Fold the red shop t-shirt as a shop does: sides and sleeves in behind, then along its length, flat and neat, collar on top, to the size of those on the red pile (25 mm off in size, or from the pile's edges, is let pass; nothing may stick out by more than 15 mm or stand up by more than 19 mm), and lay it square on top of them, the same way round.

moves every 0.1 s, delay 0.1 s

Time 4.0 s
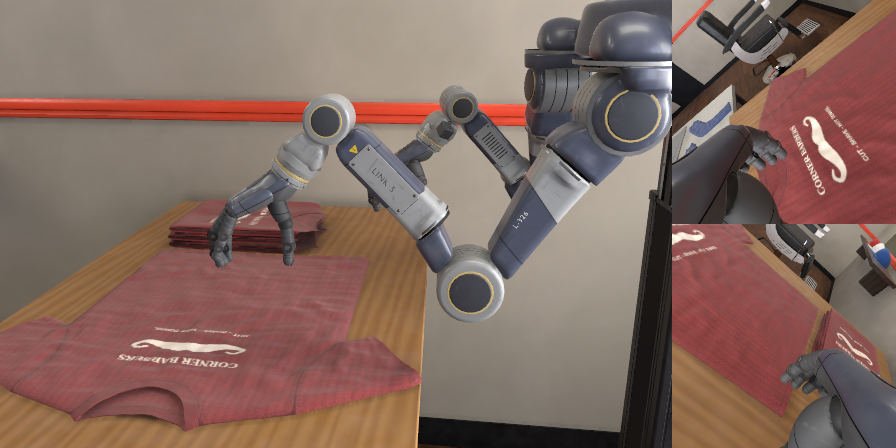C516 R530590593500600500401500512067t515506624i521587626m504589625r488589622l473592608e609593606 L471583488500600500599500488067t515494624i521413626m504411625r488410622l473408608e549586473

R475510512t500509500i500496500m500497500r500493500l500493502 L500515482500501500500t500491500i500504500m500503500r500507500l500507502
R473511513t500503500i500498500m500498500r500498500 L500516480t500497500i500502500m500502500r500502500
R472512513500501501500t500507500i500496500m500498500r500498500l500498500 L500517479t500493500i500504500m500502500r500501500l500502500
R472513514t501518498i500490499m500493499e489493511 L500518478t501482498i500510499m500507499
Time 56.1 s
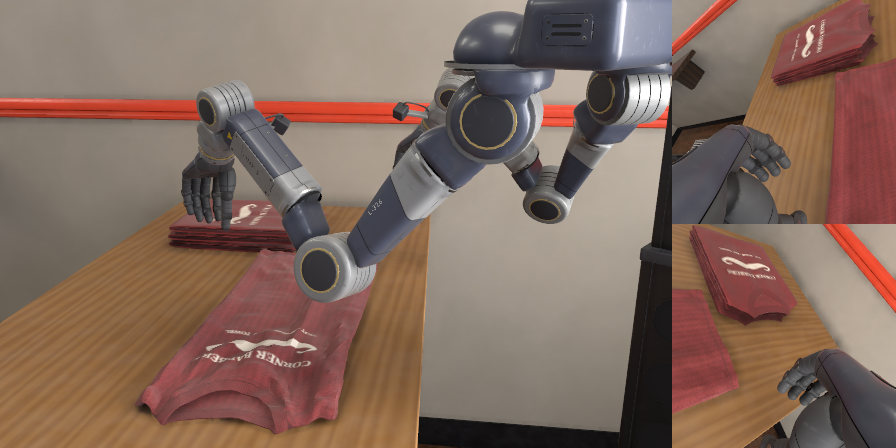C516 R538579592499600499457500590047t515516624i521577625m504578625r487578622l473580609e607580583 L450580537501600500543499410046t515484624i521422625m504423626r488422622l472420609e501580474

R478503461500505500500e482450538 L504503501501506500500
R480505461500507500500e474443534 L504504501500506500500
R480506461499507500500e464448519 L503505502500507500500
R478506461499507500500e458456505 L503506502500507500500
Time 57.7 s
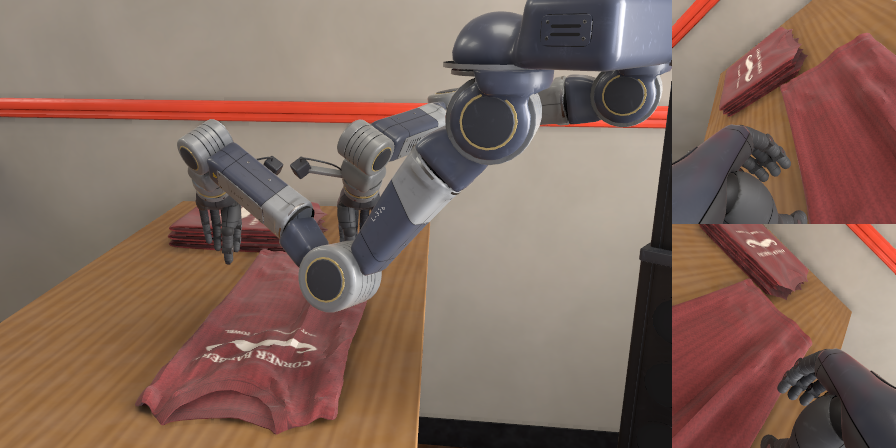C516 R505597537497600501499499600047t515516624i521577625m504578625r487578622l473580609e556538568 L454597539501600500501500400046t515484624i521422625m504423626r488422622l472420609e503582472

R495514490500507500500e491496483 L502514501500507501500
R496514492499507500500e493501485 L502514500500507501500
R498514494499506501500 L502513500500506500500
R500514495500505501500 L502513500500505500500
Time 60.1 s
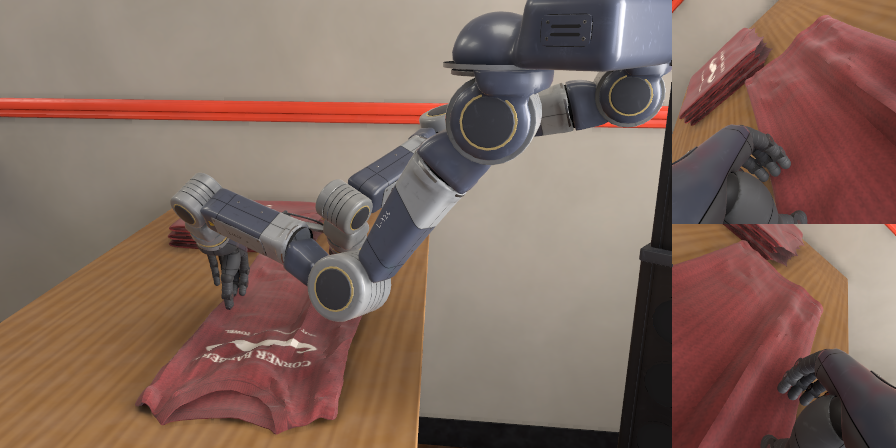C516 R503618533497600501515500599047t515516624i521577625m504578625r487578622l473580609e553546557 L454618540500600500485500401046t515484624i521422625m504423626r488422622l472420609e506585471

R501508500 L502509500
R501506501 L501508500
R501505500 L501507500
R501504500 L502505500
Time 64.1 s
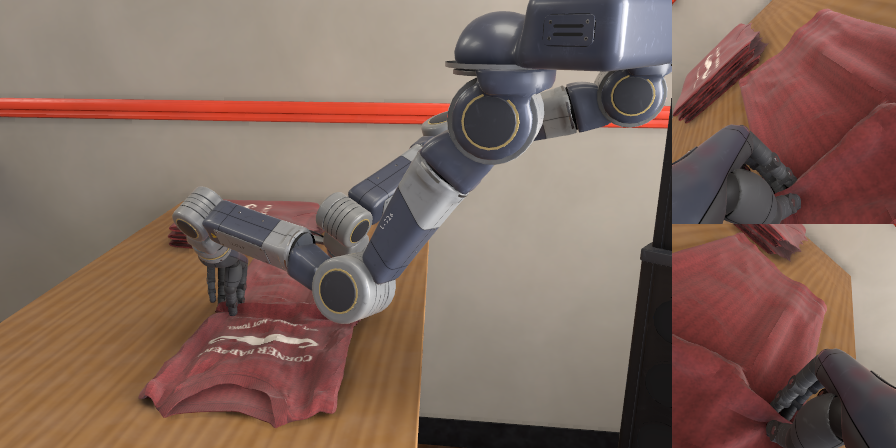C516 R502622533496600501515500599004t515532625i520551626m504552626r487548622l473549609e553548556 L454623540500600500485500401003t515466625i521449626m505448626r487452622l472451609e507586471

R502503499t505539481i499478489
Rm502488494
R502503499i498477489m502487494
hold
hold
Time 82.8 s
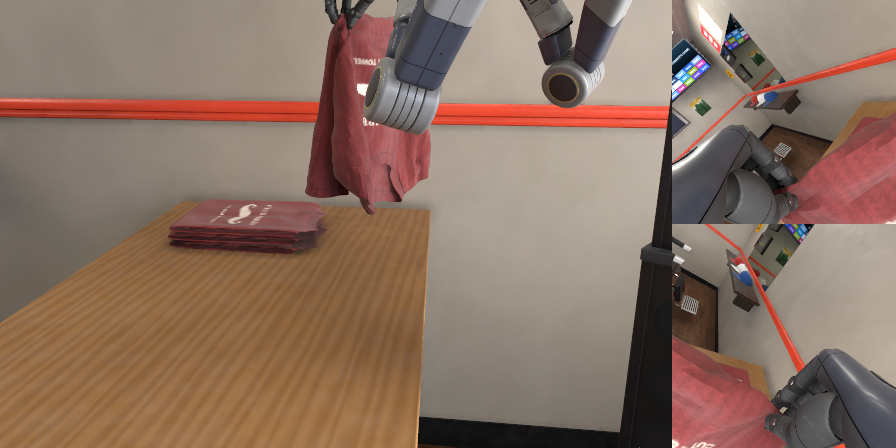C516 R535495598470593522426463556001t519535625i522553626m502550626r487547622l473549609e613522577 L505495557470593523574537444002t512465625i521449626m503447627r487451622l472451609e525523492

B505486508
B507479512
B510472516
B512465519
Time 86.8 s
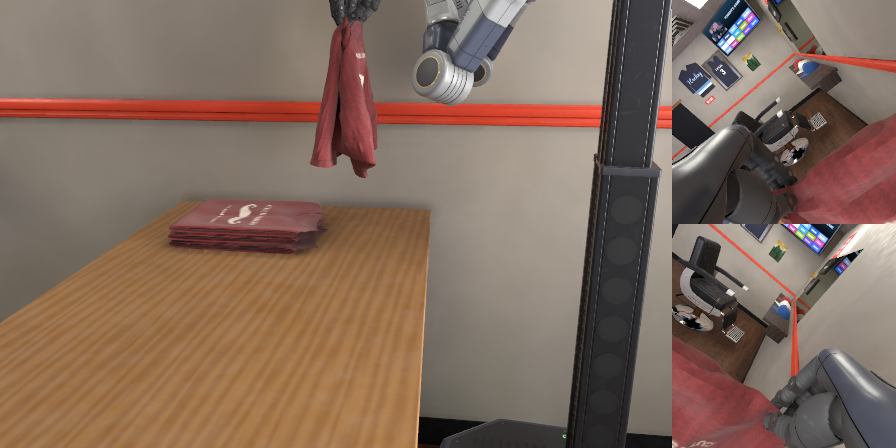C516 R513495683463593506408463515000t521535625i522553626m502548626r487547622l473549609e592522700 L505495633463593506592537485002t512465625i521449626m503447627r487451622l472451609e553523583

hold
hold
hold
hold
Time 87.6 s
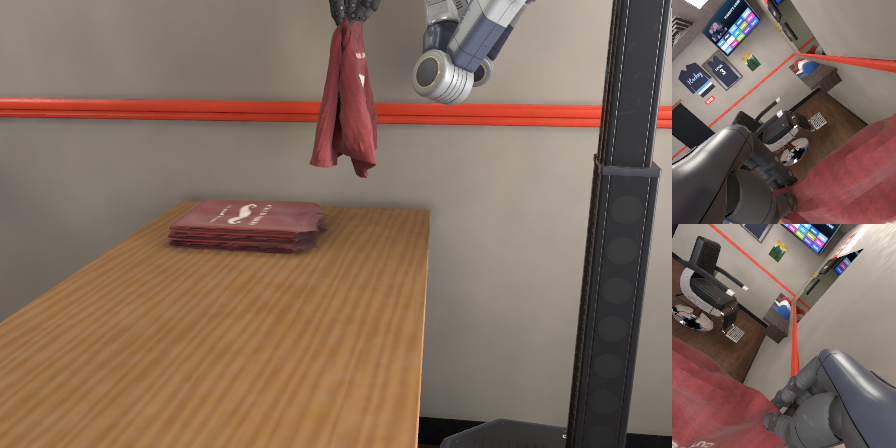C516 R513495683463593506408463515000t521535625i522553626m502548626r487547622l473549609e592522700 L505495633463593506592537486002t512465625i521449626m503447627r487451622l472451609e553523583

R508499498500500501500 L508499498500500501500
R511499498 L512500498
R514499497501500501500 L514500498501500501500
R515500497501499502500 L514499498501499502500
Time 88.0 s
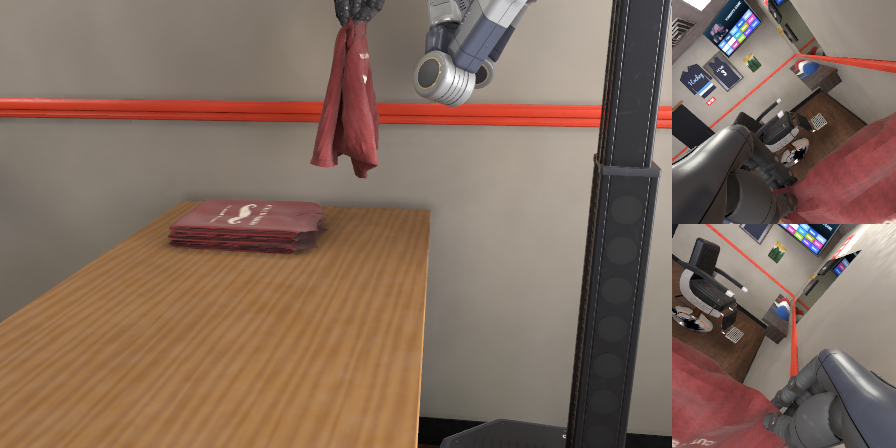C516 R517495683462592506409461515000t521535625i522553626m502548626r487547622l473549609e594524699 L509495632462592506591539486002t512465625i521449626m503447627r487451622l472451609e555524583

R514499498 L513499498
R511499498 L511499498
R509499498500500501500 L509500499500500501500
L505500499
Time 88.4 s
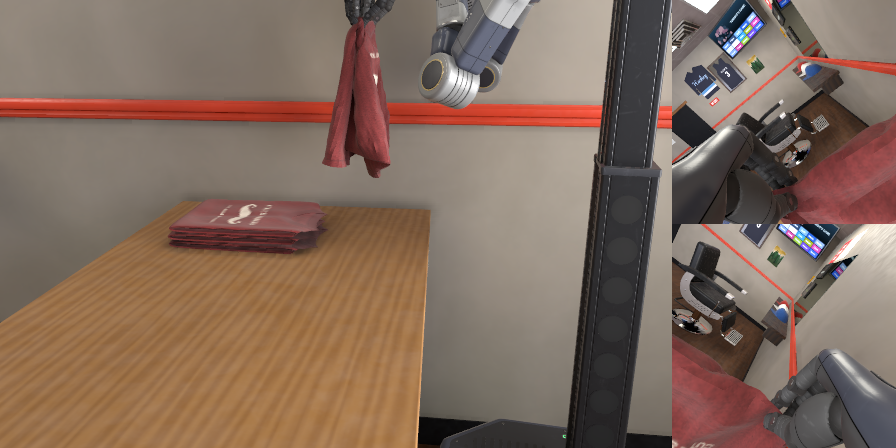C516 R521495682460591506410460514000t521536625i522553626m502548626r487547622l473549609e598526697 L514495632460591506590541486002t512465625i521449626m503447627r487451622l472451609e556525584

hold
R501499499
hold
hold
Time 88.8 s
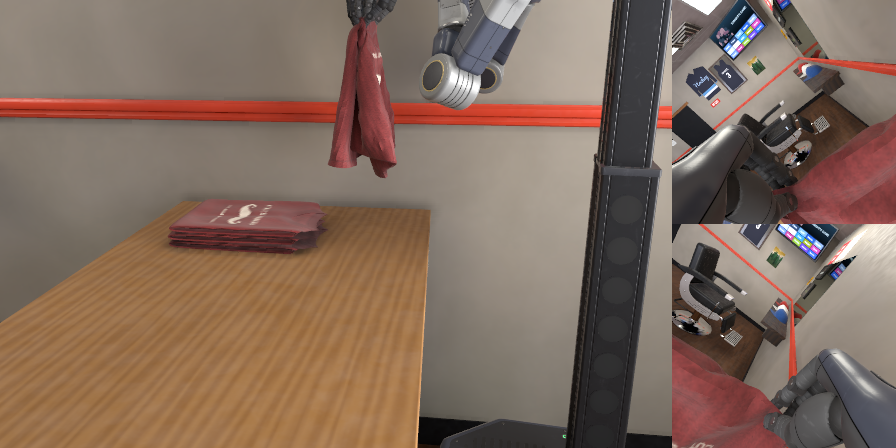C516 R521495682460591506410459514000t521536625i522553626m502548626r487547622l473549609e598526697 L514495632460591506590541486002t512465625i521449626m503447627r487451622l472451609e556525584

hold
R502499498
R502499497
hold
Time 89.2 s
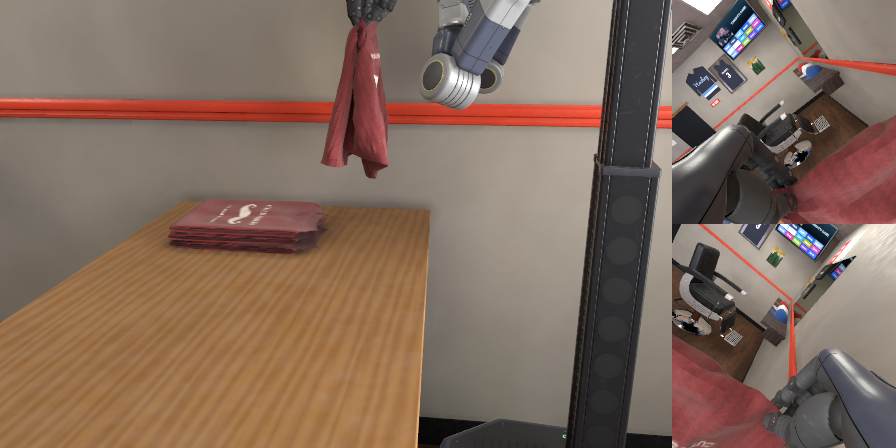C516 R522495682460591506410459514000t521536625i522553626m502548626r487547622l473549609e598526697 L514495632460591506590541486002t512465625i521449626m503447627r487451622l472451609e556525584

hold
hold
R501500499
R501503499e500503501 L501503499e499503500
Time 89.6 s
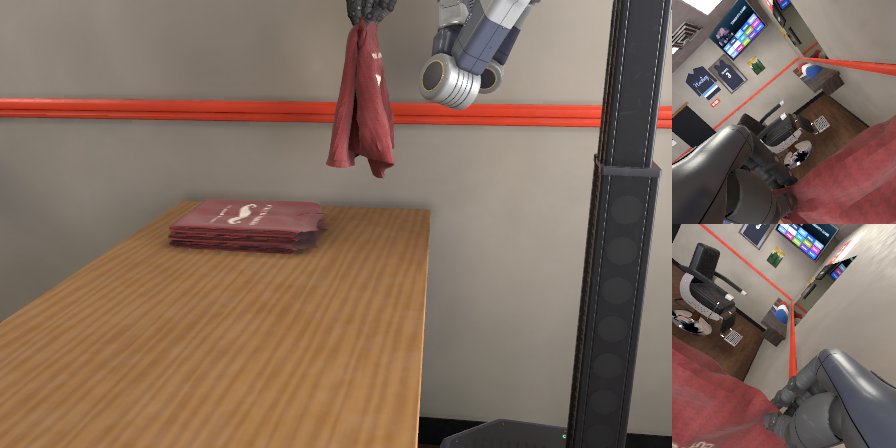C516 R522495682460591506410459514000t521536625i522553626m502548626r487547622l473549609e598526697 L514495632460591506590541486002t512465625i521449626m503447627r487451622l472451609e556525584

R501508499e499508502 L501508499e499509500
R501514499e499514502 L501514498e499515500
R501519499e499519500 L501519499e500519500
R501523498e502523498 L501523499e502523498
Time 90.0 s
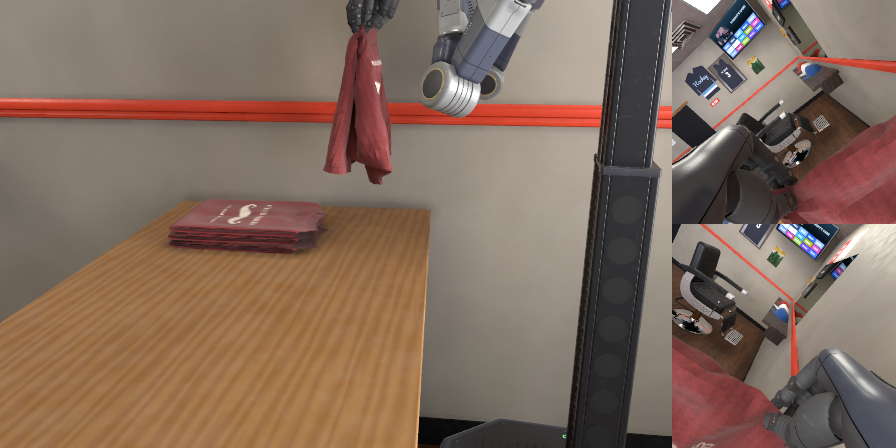C516 R522503682460591506410459514000t521536625i522553626m502548626r487547622l473549609e598533697 L514503632460591506590541486002t512465625i521449626m503447627r487451622l472451609e556531583

R501525498e505524496 L502525499e504524496
R502523499e503522497 L502523499e502522497
R502520499e500521500 L501520498e500520500
R501519499e498520501 L501519498e499520501
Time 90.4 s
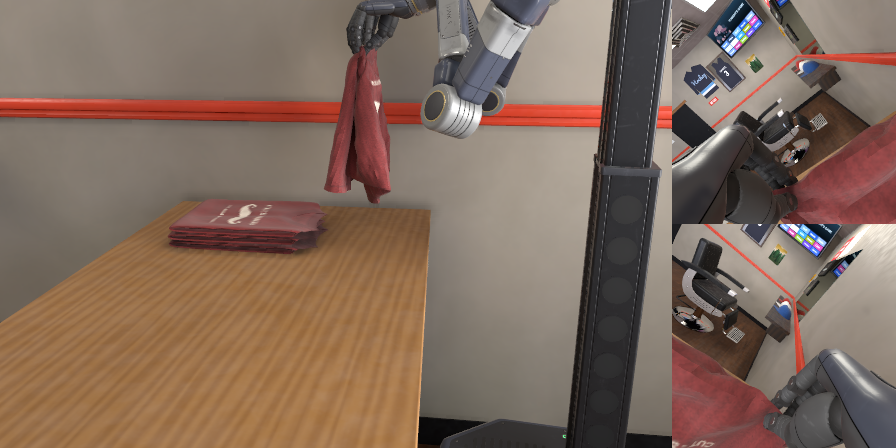C516 R522514682460591506410459514000t521536625i522553626m502548626r487547622l473549609e600543695 L514514632460591506590541486002t512465625i521449626m503447627r487451622l472451609e557541582

R501519499e498520501 L501519499e499520501
R501520499e499520500 L501520499e500520500
R501520499e500520500 L501520499e500520500
R501520499e500520500 L501520499e500520500
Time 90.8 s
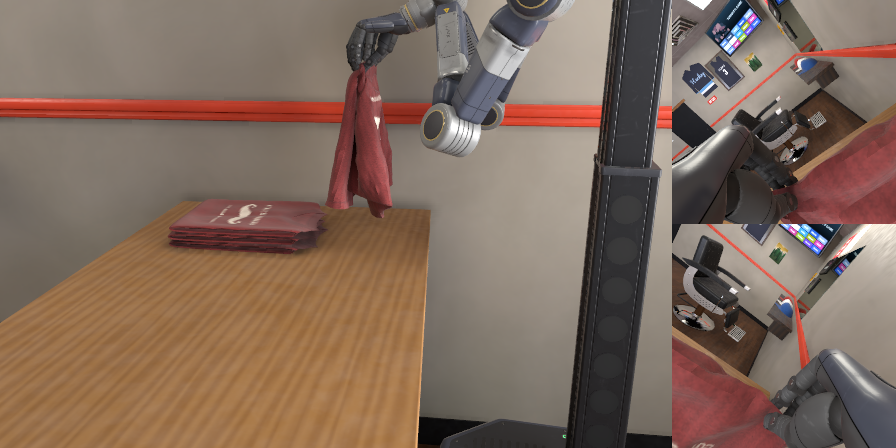C516 R522522682460591506410459514000t521536625i522553626m502548626r487547622l473549609e600552695 L514522632460591506590541486002t512465625i521449626m503447627r487451622l472451609e557550582

R501519499e499520500 L501520499e500520500
R501519499e499519501 L501519499e499520500
R501519499e499520501 L501519499e499520500
R501519499e499520501 L501519499e499520500
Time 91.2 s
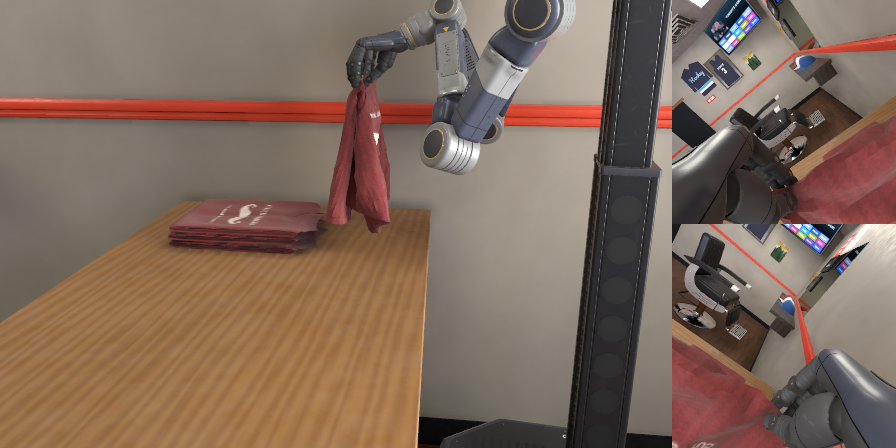C516 R522532682460591506410459514000t521536625i522553626m502548626r487547622l473549609e600561695 L514532632460591506590541486002t512465625i521449626m503447627r487451622l472451609e557559582

R501519499e499520501 L502519499e499520500
R501519499e499520501 L502519499e500520500
R501517499e497518502 L501517499e498519502
R502512499e492514506 L501513499e495516504
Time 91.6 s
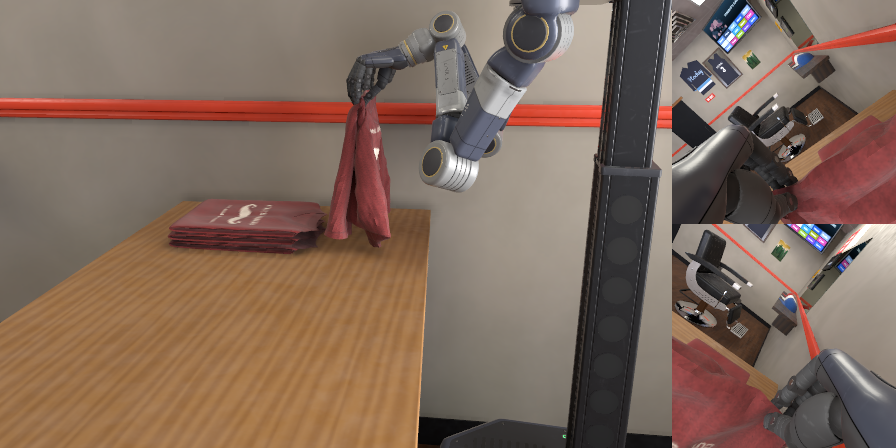C516 R522540682460591506410459514000t521536625i522553626m502548626r487547622l473549609e599570696 L514540632460591506590541486002t512465625i521449626m503447627r487451622l472451609e557568583

R501506499e494508505 L501507499e496509503
R501502499
hold
hold
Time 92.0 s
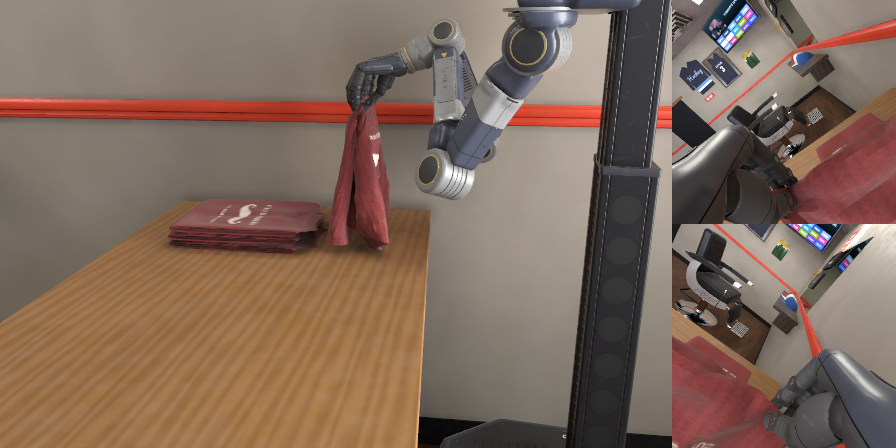C516 R522541682460591506410459514000t521536625i522553626m502548626r487547622l473549609e598572697 L514541632460591506590541486002t512465625i521449626m503447627r487451622l472451609e556570584

hold
hold
hold
hold
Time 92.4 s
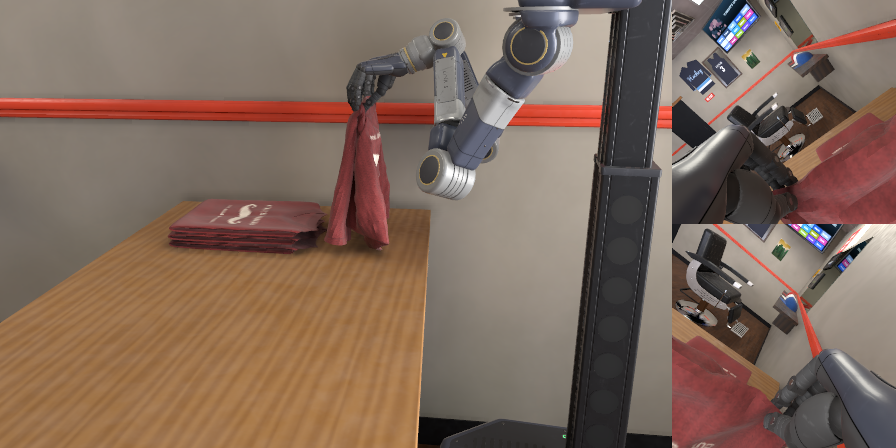C516 R522541682460591506410459514000t521536625i522553626m502548626r487547622l473549609e598572697 L514541632460591506590541486002t512465625i521449626m503447627r487451622l472451609e556570583

hold
hold
B501500500
B503500500
B504501500
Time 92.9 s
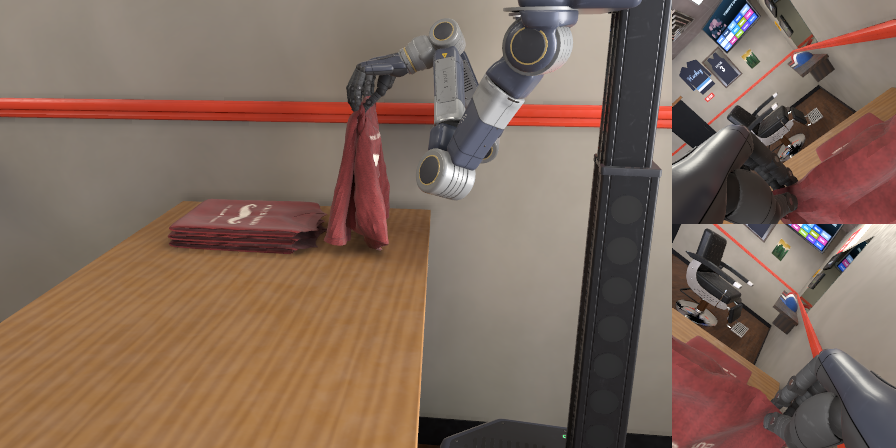C516 R522541682460591506410459514000t521536625i522553626m502548626r487547622l473549609e598572697 L514541632460591506590541486002t512465625i521449626m503447627r487451622l472451609e556570584

B505501500
B506501500
L501499498 B508501500
B509501500
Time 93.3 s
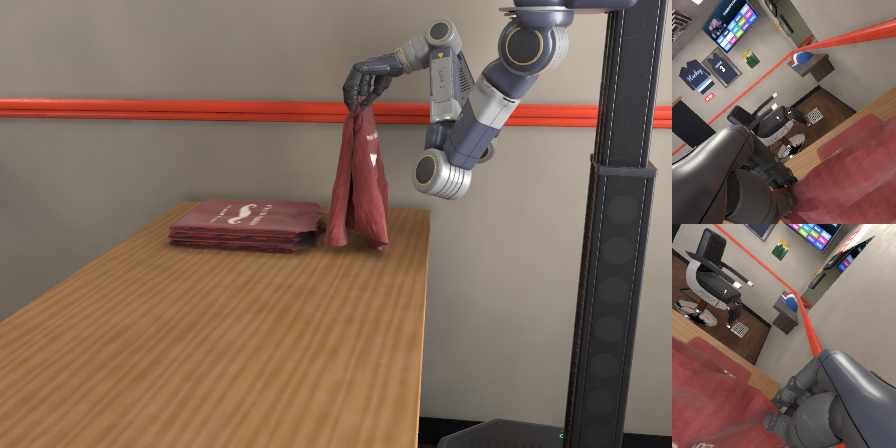C516 R519541682460591506410459514000t521536625i522553626m502548626r487547622l473549609e595572697 L511541632460591506590541486002t512465625i521449626m503447627r487451622l472451609e553570584

B510501500
B511501500
B512501500
B513501500
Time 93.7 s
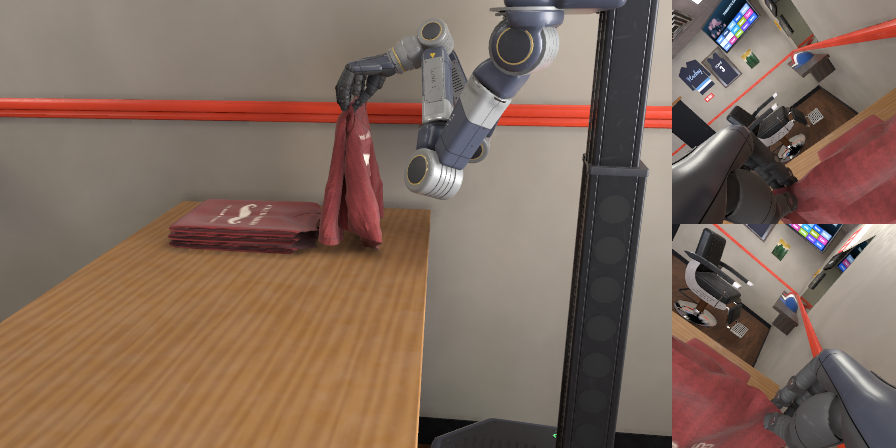C516 R514541683460591506410459514000t521536625i522553626m502548626r487547622l473549609e590572698 L506541633460591506590541486002t512465625i521449626m503447627r487451622l472451609e548570585

B514501500
B515502500
B515502500
B515502500
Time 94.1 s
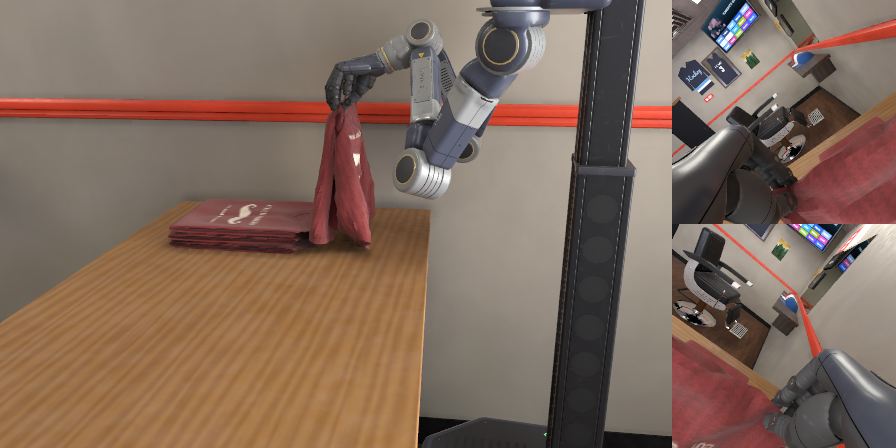C516 R508541684460591506410459514000t521536625i522553626m502548626r487547622l473549609e584572699 L500541634460591506590541486002t512465625i521449626m503447627r487451622l472451609e542570586

B516502500
B517502500
B517501500
B516501500
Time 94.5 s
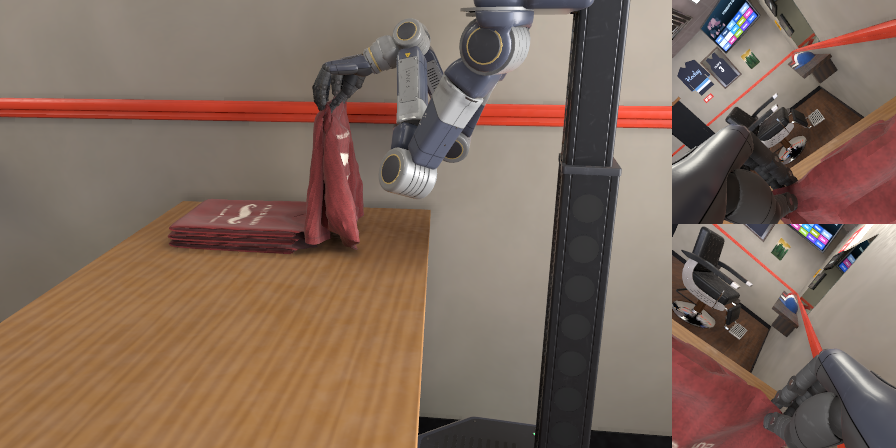C516 R501541685460591506410459514000t521536625i522553626m502548626r487547622l473549609e577572700 L493541635460591506590541486002t512465625i521449626m503447627r487451622l472451609e534570587

B516502500
B516502500
B516502500
B516502500
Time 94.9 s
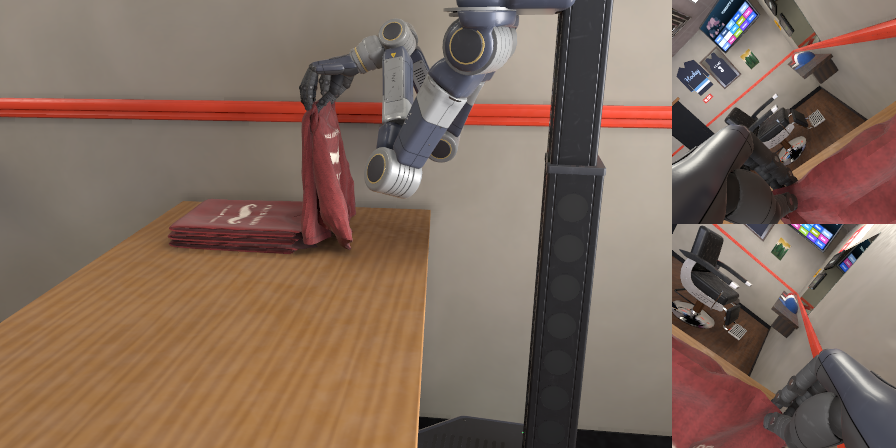C516 R494541686460591506410459514000t521536625i522553626m502548626r487547622l473549609e570572701 L486541636460591506590541486002t512465625i521449626m503447627r487451622l472451609e527570588

B515502500
B514501500
B514501500
B513501500
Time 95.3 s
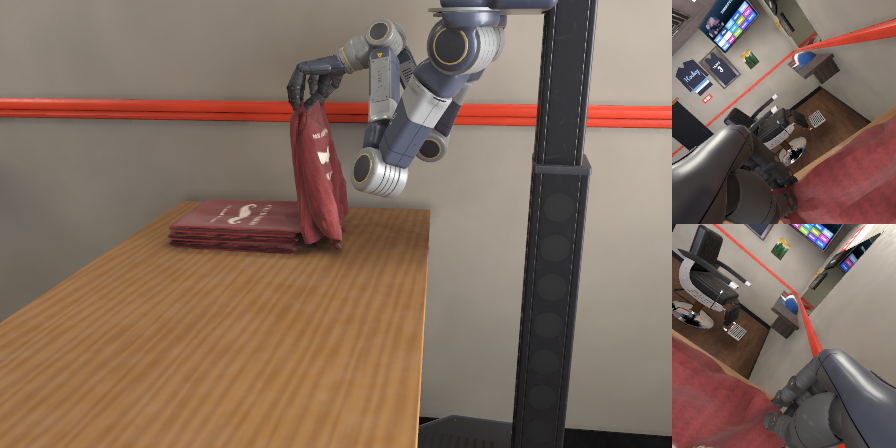C516 R487541687460591506410459514000t521536625i522553626m502548626r487547622l473549609e563572702 L479541637460591506590541486002t512465625i521449626m503447627r487451622l472451609e521570589

B512502500
B511502500
B510501499
B509501500
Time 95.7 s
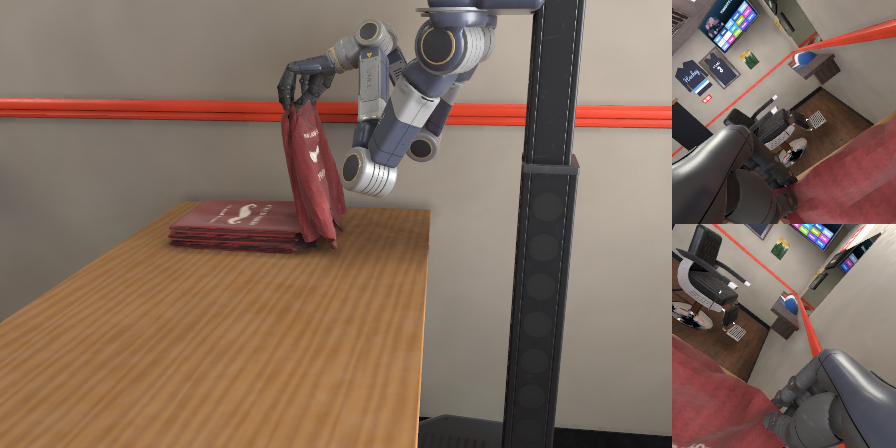C516 R482541688460591506410459514000t521536625i522553626m502548626r487547622l473549609e558572703 L474541638460591506590541486002t512465625i521449626m503447627r487451622l472451609e516570590

B508501500
B506500500
B505500500
B504501500
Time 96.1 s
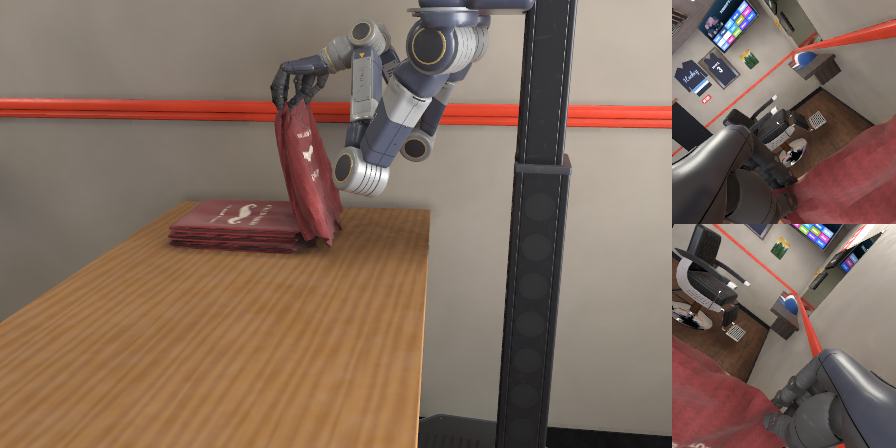C516 R479541689460591506410459514000t521536625i522553626m502548626r487547622l473549609e555572704 L471541639460591506590541486002t512465625i521449626m503447627r487451622l472451609e513570590

hold
hold
hold
hold
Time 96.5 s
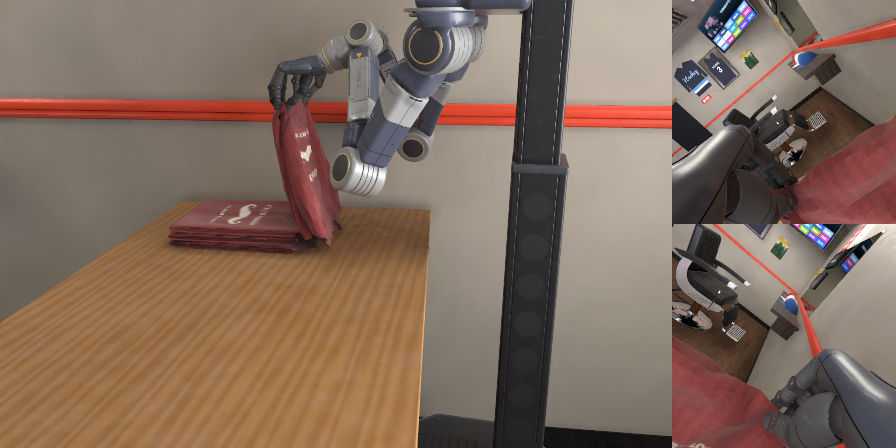C516 R478541688460591506410459514000t521536625i522553626m502548626r487547622l473549609e555572704 L470541639460591506590541486002t512465625i521449626m503447627r487451622l472451609e513570590

hold
hold
hold
hold
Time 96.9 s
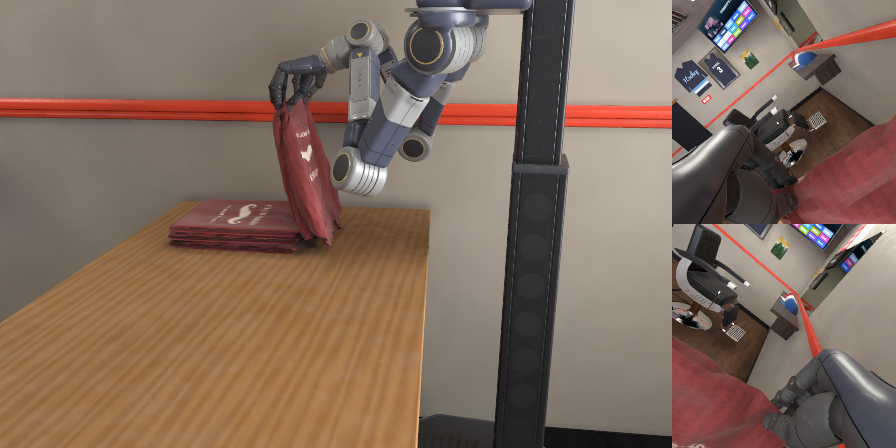C516 R478541688460591506410459514000t521536625i522553626m502548626r487547622l473549609e555572704 L471541639460591506590541486002t512465625i521449626m503447627r487451622l472451609e513570590

hold
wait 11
R499501500 L499502499
R496504500500500499500 L496504500500500499500
R494506500 L494505500
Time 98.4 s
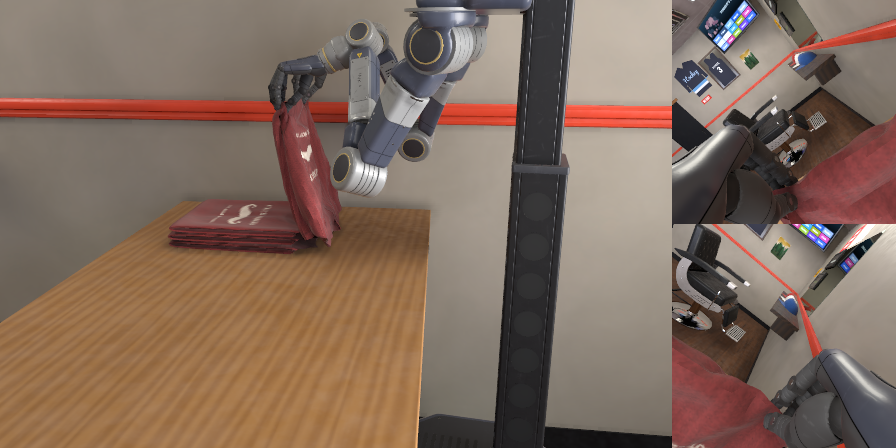C516 R478542689460591506410460514000t521536625i522553626m502548626r487547622l473549609e555572703 L470542639460591506590540486002t512465625i521449626m503447627r487451622l472451609e513571589

R493506501500500499500 L493505500500500499500
R493506501500500499500 L493507501
R493507501500500499500 L492507501500500499500
R492508501500500499500 L492508501
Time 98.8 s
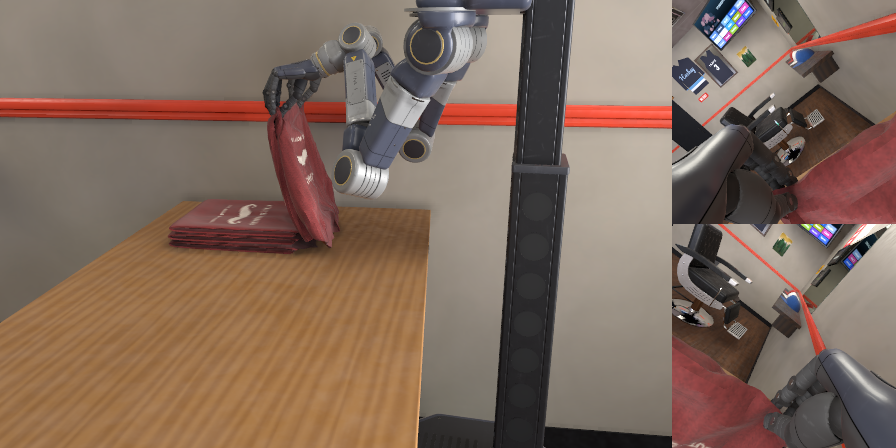C516 R474545690462592506409462514000t521536625i522553626m502548626r487547622l473549609e555573702 L466545640462592506591538486002t512465625i521449626m503447627r487451622l472451609e514572588

R491508501500500499500 L491509501500500499500
R490509501500500498500 L490509501500500498500
R489509502 L490509501500500498500
R489510502500500499500 L489510501500500499500
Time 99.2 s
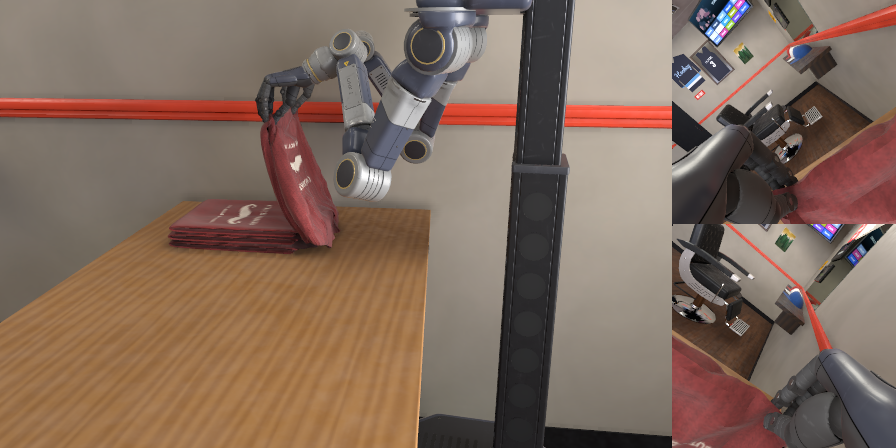C516 R470549690464593506408464514000t521536625i522553626m502548626r487547622l473549609e555573702 L462549640464593506592536486002t512465625i521449626m503447627r487451622l472451609e515572586

R489511501500500499500 L489511501500500498500
R489511501500500499500 L489511501
R488511502500500499500 L488512501500500499500
R488512502500500499500 L488513501
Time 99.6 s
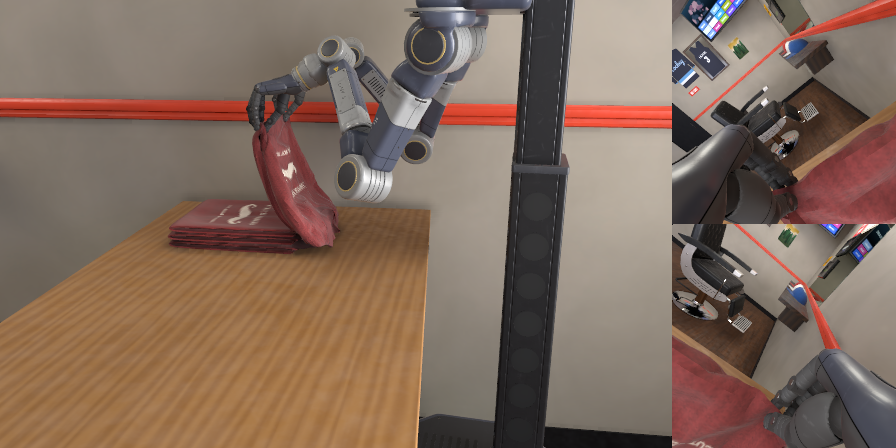C516 R464554691466594505407466514000t521535625i522553626m502548626r487547622l473549609e555573701 L457554641466594506593534486002t512465625i521449626m503447627r487451622l472451609e515573585

R488513501500500499500 L488513501500500499500
R487513501500500499500 L487513501
R487513501500500499500 L487513501500499499500
R487514501500500499500 L487513501
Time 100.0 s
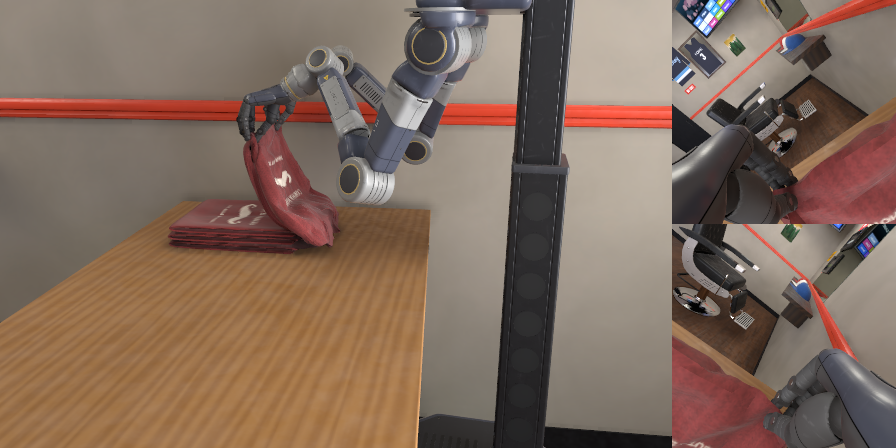C516 R458560692468595505406468515000t521535625i522553626m502548626r487547622l473549609e555573701 L451560642468595505593532486002t512465625i521450626m503447627r487451622l472451609e516574583

R487514501500500499500 L487513501500500499500
R487514501500500499500 L487514501
R487514502500500499500 L487515501500500499500
R487514502500500499500 L487515501500500498500
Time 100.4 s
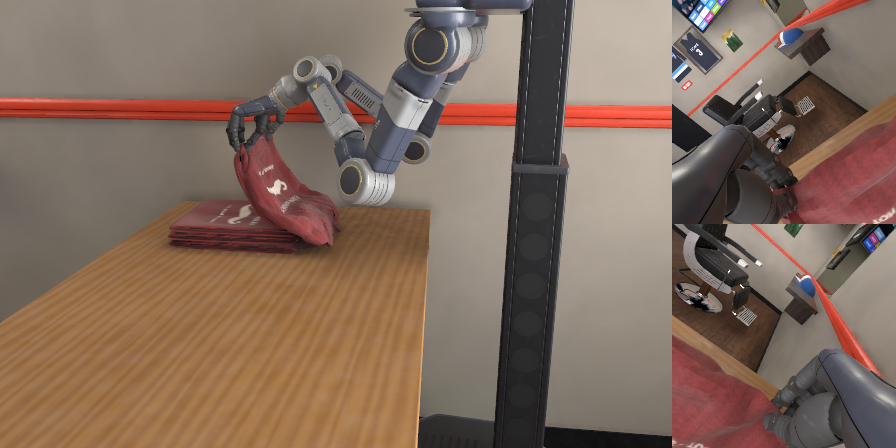C516 R451568693471595505406470514000t521535625i522553626m502548626r487547622l473549609e553573700 L444568643470595505594530486002t512465625i521450626m503447627r487451622l472451609e516574583

R487514501 L486514501
R487514501500500499500e495496504 L486514502
R487514502 L487514501500500500500
R487514502 L487514501500500499500
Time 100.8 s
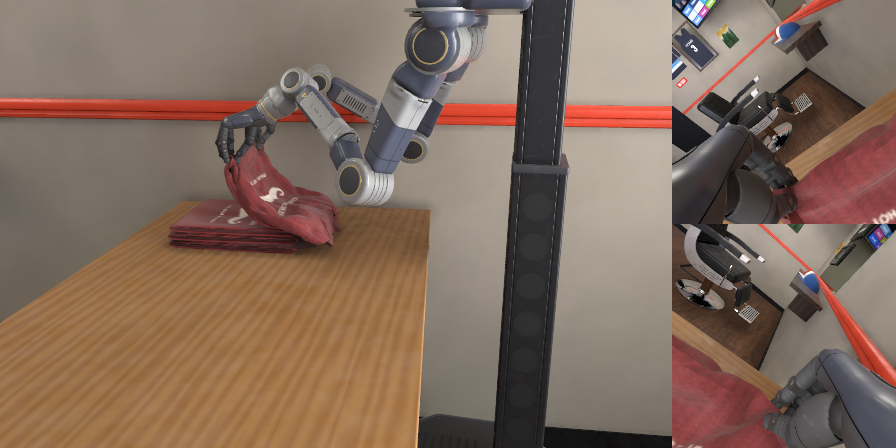C516 R446574694472596505405472514000t521535625i522553626m502548626r487547622l473549609e551572701 L438574644472596505595529485002t512465625i521450626m503447627r487451622l472451609e515574582

R487514501499500500500 L487514501
R487514501 L488514501
R488514501500500499500 L488514501500500499500
R488514502 L488513501
